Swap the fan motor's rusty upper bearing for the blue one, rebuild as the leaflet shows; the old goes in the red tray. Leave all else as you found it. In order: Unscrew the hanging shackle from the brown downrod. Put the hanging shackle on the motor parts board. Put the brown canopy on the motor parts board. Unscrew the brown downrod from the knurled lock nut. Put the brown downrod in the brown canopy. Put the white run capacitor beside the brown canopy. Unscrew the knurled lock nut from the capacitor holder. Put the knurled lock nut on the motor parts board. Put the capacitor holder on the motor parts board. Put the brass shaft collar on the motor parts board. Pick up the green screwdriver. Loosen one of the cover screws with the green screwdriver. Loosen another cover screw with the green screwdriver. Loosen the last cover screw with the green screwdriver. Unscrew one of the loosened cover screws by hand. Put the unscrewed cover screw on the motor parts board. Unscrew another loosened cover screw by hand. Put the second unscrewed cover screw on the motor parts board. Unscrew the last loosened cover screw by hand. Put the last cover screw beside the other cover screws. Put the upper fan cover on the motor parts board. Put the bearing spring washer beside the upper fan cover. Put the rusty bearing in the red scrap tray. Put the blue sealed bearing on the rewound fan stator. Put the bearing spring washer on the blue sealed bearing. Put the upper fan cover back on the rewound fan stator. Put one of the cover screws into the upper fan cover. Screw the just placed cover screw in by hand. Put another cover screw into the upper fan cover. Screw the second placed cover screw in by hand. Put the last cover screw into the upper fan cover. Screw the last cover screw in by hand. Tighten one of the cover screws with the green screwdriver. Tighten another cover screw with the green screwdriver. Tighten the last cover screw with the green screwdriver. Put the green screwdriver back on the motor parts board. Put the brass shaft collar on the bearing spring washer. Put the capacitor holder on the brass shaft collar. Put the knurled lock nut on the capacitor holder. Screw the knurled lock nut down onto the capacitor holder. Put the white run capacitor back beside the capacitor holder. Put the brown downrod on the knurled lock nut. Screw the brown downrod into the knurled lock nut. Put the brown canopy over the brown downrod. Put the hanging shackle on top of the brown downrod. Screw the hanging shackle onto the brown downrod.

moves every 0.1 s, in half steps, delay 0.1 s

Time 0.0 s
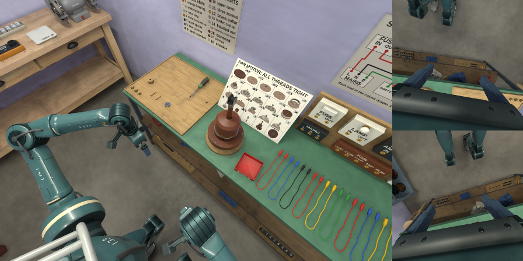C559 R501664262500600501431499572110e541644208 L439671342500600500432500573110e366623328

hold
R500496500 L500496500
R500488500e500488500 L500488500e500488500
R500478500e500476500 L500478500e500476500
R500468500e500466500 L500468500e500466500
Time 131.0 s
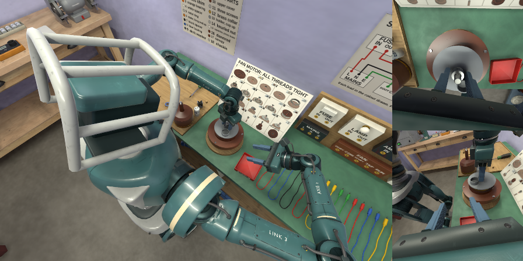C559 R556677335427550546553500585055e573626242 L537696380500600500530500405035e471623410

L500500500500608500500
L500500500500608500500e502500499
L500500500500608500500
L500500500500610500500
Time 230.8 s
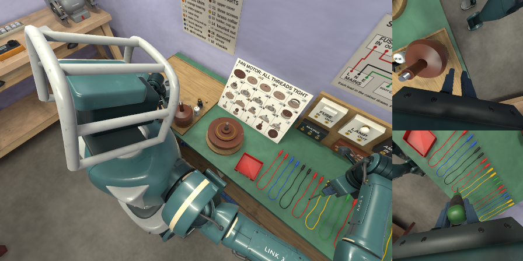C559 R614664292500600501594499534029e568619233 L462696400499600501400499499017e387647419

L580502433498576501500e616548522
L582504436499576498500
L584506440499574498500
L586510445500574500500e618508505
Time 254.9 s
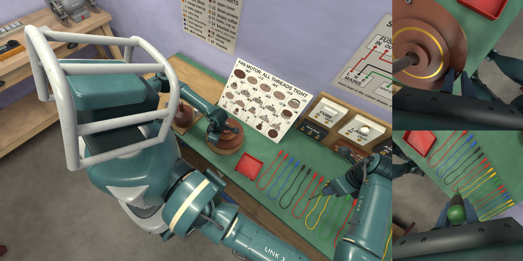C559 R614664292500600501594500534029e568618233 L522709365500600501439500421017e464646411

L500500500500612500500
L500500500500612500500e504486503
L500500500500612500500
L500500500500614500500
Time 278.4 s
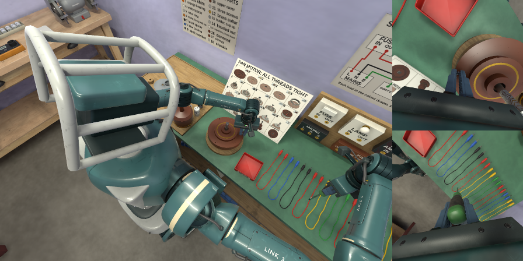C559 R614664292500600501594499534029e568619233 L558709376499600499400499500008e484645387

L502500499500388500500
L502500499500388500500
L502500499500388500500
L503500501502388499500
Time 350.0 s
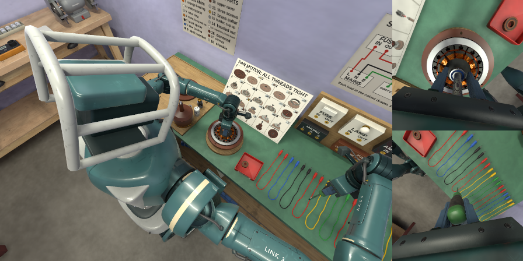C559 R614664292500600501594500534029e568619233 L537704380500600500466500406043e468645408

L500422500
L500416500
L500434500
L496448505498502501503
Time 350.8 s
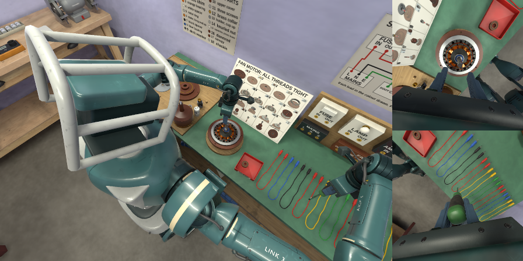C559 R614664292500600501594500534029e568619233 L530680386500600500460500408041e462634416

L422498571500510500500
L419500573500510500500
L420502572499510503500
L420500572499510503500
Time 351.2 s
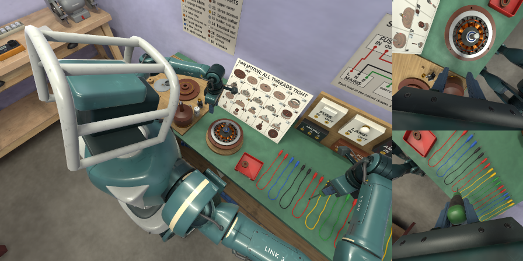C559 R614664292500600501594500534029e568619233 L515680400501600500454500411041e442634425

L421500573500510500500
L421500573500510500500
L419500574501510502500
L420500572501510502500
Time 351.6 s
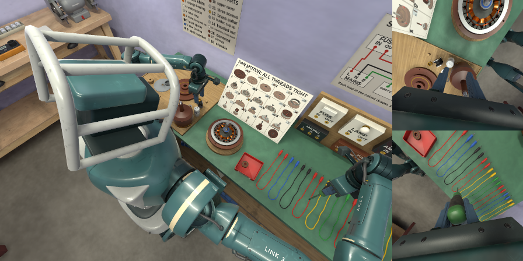C559 R614664292500600501594500534029e568619233 L498680416500600500447500415041e422633429

L420500572500510500500
L422502571500510500500
L423504568501510502500
L436522559501510502500
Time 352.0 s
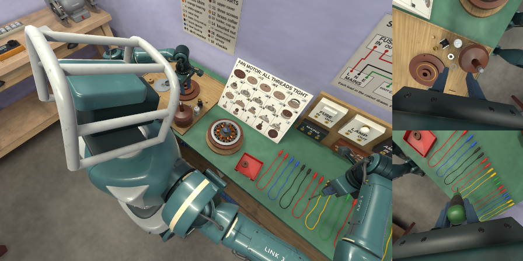C559 R614664292500600501594500534029e568619233 L479680433500600500440500420041e404632428

L458550540500510500500
L477578521498510501500
L490598507500510500500
L498606501500510500500
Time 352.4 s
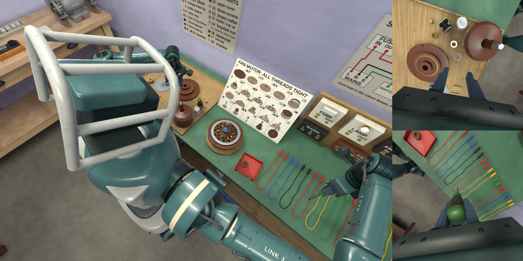C559 R614664292500600501594499534029e568619233 L473692439500600499435499424041e399636426

L499606498500512500500
L500590500502510499500
L500566500502506499500
L502538499
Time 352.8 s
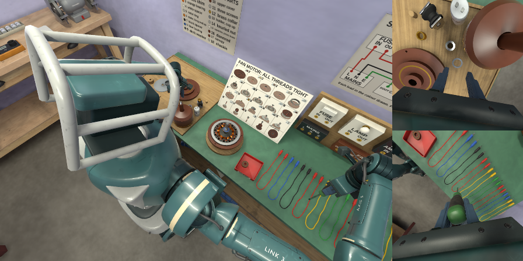C559 R614664292500600501594499534029e568619233 L473714439500600500429500429041e401643425

hold
L500502500
L498500501500500500500
hold
L500500500
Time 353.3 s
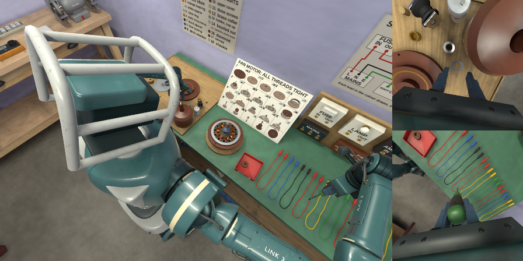C559 R614664292500600501594500534029e568619233 L473716439500600500429500429041e401644425

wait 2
L500508500
L500522500
L497540499
L498550501
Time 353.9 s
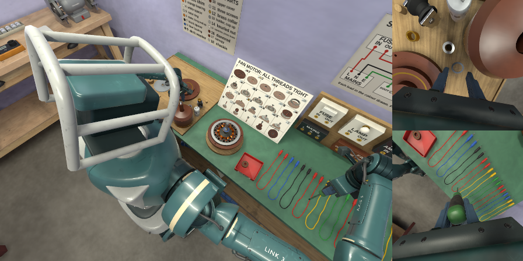C559 R614664292500600501594500534029e568619233 L472721439500600500429500429041e402645425

L500540500
L500522500
L500510500
hold
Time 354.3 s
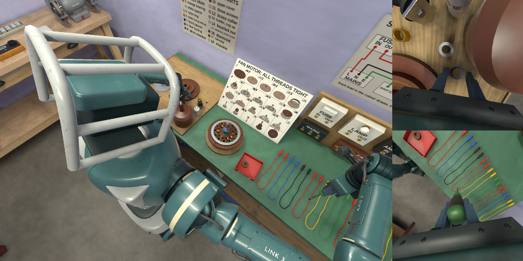C559 R614664292500600501594499534029e568618233 L473726439500600500429500429041e403648424

hold
L499506498500500500484
hold
hold
hold
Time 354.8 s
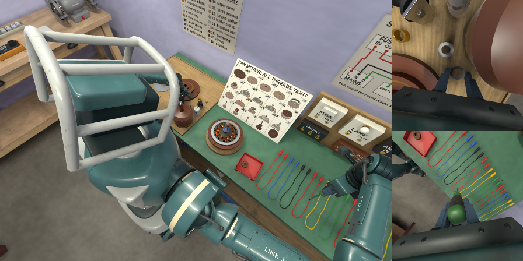C559 R614664292500600501594499534029e568619233 L473726438500600500429500429032e403648424

hold
L498502501
L498496501500500500490
L498486501
L501474502
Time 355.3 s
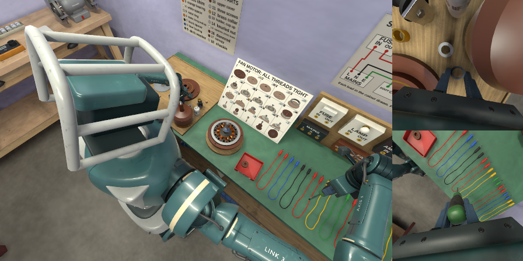C559 R614664292500600501594500534029e568619233 L472726438500600500429500429032e402647424

L501472502
L502478499
hold
L500496500
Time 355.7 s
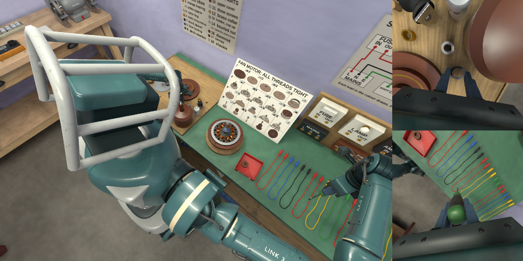C559 R614664292500600501594499534029e568619233 L473721439500600500429500429032e402645425

hold
L500500500
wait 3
L500482500e497486504
L500458500500498500500
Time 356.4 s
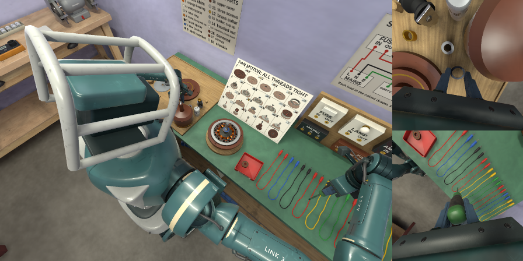C559 R614664292500600501594500534029e568619233 L473720438500600500429500429032e401644425

L501426502500494500500
L500404500498492501500
L500392500498492501500
L500390500500490500500
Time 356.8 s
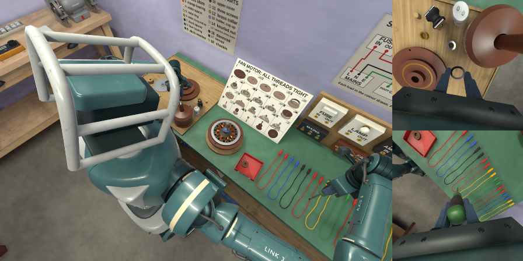C559 R614664292500600501594500534029e568619233 L473697438500600500433500425032e399638426

L504394498500490500500
L510400493501492502500
L531428472501492502500
L553460451498492501500
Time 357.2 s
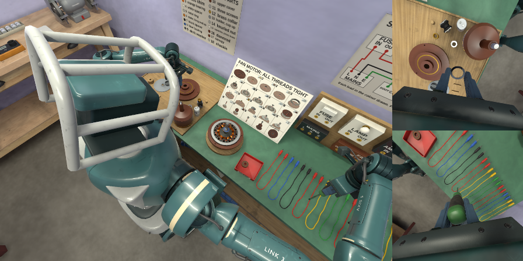C559 R614664292500600501594499534029e568619233 L477679434500600500439500421032e401632427

L572484435498492501500e570494513
L580496428500492500500e580498510
L583500426502492499500
L583502426499490498500
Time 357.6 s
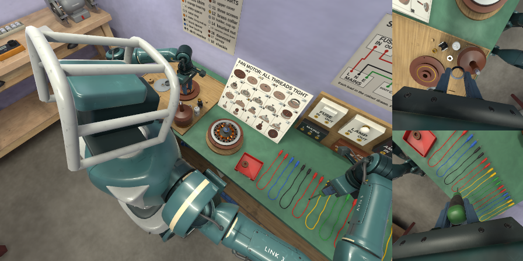C559 R614664292500600501594499534029e568619233 L492678421499600500443500418032e418632429

L582500425499490498500
L583500422500492500500
L582502425500492500500
L582504425499492498500
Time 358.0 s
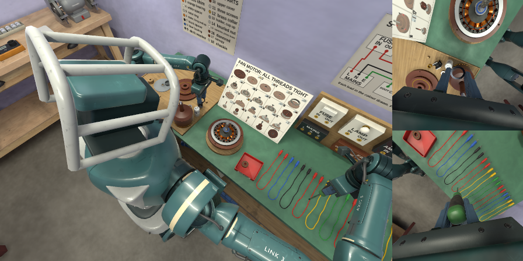C559 R614664292500600501594499534029e568619233 L512678403499600500449499414032e439633426

L583512426499492498500
L581520427500492500500
L579526427500492500500
L574528431501492497500
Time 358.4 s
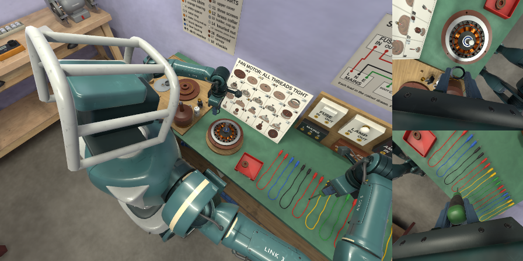C559 R614664292500600501594499534029e568619233 L528682389499600500454499411032e459635417

L558524447501494497500
L540516465499496498500
L519506485
L504502495
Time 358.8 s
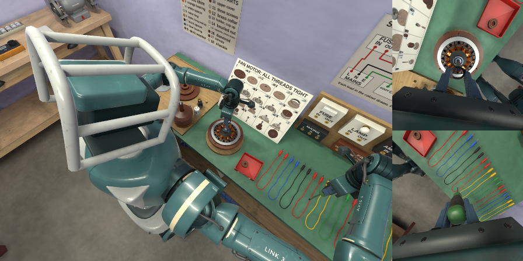C559 R614664292500600501594500534029e568619233 L537685381499600499457499410032e468637410

hold
hold
hold
L500502500
L500504500
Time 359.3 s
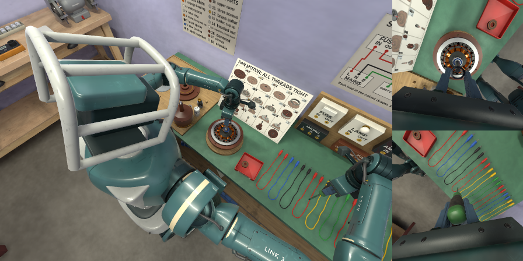C559 R614664292500600501594500534029e568619233 L537686381500600499457499410032e468637411

L500508500
L500512500
L498514501
L498520501
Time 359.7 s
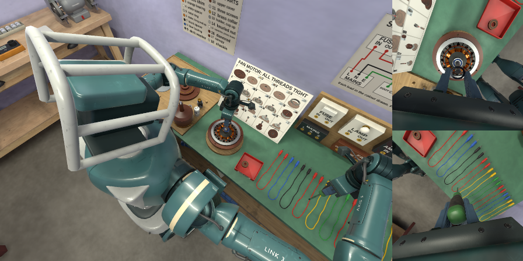C559 R614664292500600501594500534029e568619233 L537688381500600499457499410032e468638410

L498534501
L500550500
L500560500
L500560500
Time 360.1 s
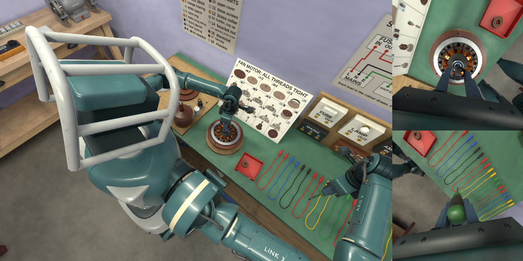C559 R614664292500600501594500534029e568619233 L537699381499600499457499410032e467642410

L500544500
L499522498502500499500
L500508500
hold
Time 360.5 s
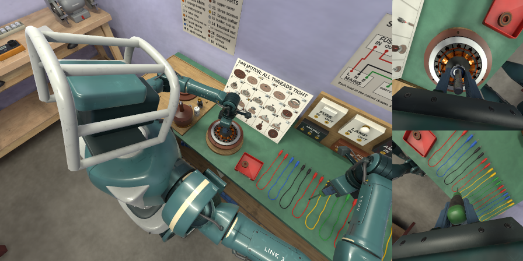C559 R614664292500600501594499534029e568619233 L537704381500600500457500410032e467645409

L500504500
hold
L500504500500500500514
L500504500500500500509
hold
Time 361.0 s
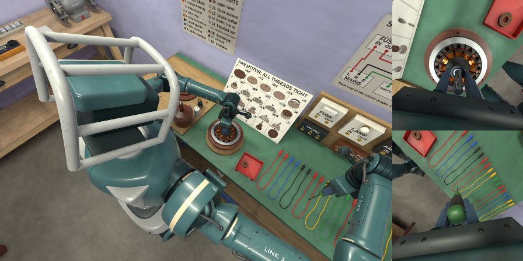C559 R614664292500600501594500534029e568619233 L537704381500600500457500410041e467645409

hold
L499496498
L500480500
L500460500
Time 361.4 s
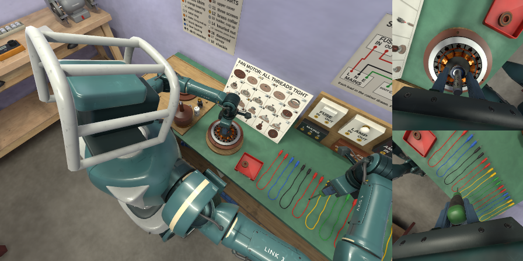C559 R614664292500600501594500534029e568619233 L537701381500600500457500410041e467645409

L500436500
L499422503500498500531
L495440507
L489468517499494503500
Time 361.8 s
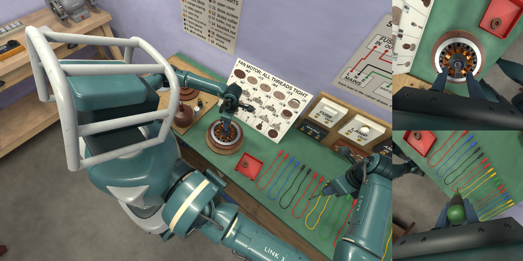C559 R614664292500600501594499534029e568619233 L536689381500600500458500409052e467638411

L475496543499486503500
L460512566500478500500
L448522582500472500500
L445522588500468500500
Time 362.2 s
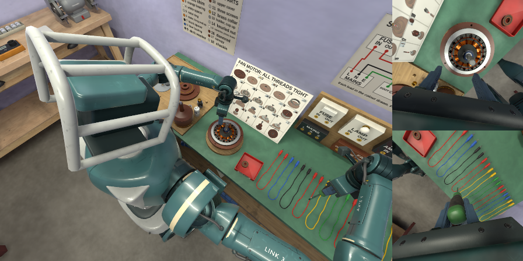C559 R614664292500600501594500534029e568619233 L528690394500600500472500404072e457639418

L446522590500468500500
L444522591500468500500
L444522591500470500500
L444522591500470500500
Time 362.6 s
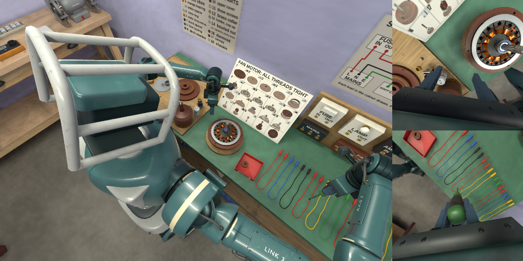C559 R614664292500600501594500534029e568619233 L515695416500600500498500400072e442640424

L444522591500468500500
L446520590501468502500
L444520591501468502500
L445522588500470500500
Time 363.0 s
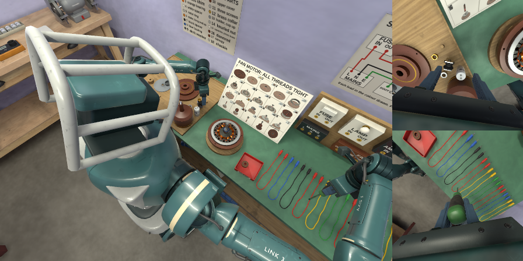C559 R614664292500600501594500534029e568619233 L503700435500600499522500402072e430641427

L444522591500470500500
L446522590502470499500
L444522591502468499500
L444522591500468500500
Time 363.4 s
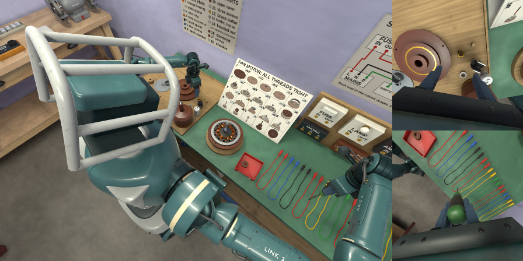C559 R614664292500600501594499534029e568619233 L492704452500600500541499409072e421642428

L446520590500470500500
L449520584503472501500
L458516565503476501500
L473510544500484500500
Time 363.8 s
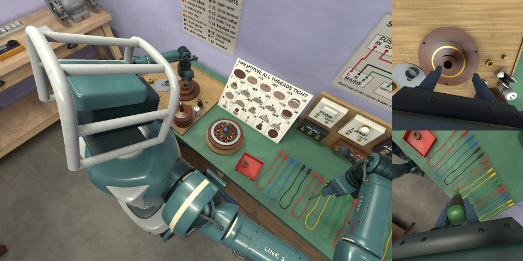C559 R614664292500600501594499534029e568619233 L480709470500600499561499421072e420642428

L489504522
hold
hold
L500500500
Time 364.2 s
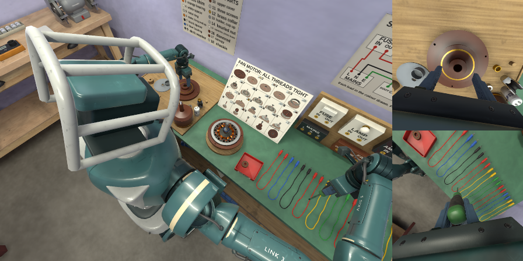C559 R614664292500600501594500534029e568619233 L480709472500600499562499421072e420643427

hold
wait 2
L500508500
L500520500
L500538500
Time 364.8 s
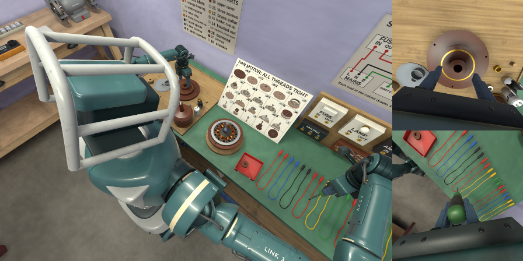C559 R614664292500600501594499534029e568619233 L480711472500600499562499421072e421643427

L500546500
L500538500
L500522500
L500508500
